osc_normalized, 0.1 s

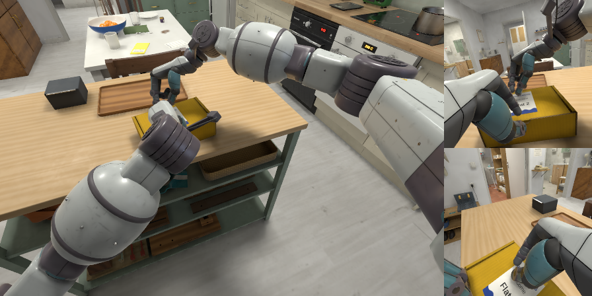R 819 -94 109, -41 39 -82, 70 72 -1, 0, tips 19 44 153, 24 71 155, 8 55 93. L 698 -111 103, 42 -31 -85, -89 -30 -33, 4, tips 21 -40 153, 24 -76 155, 9 -54 93. Base. Camera 217 -33 515, 63 -28 -72, -41 -91 0

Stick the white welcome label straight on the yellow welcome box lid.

[-0.090, 0.006, -0.016, 0.000, 0.000, 0.000, 1.00, 0.000, 0.000, 0.000, 0.000, 0.000, 0.000, 0.000, 0.000, 0.000, -0.039, 0.000, -0.042, 0.013, -0.104, 0.001, 0.93, 0.000, 0.000, 0.000, 0.000, 0.000, 0.000, 0.000, 0.000, 0.000, 0.000, 0.000, 0.000]
